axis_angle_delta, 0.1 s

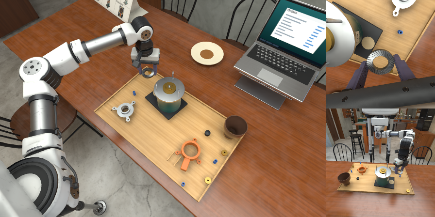R 776 181 888, 0 0 -100, -56 83 0, 57. Base. Camera 385 -250 1537, 38 34 -86, 64 -77 -2

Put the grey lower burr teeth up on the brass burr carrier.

position: -0.2 -4.6 3.0; rotation: -0.17 0.13 -0.98 1.8; gripper: 4.6
base: 0.0 0.0 0.0
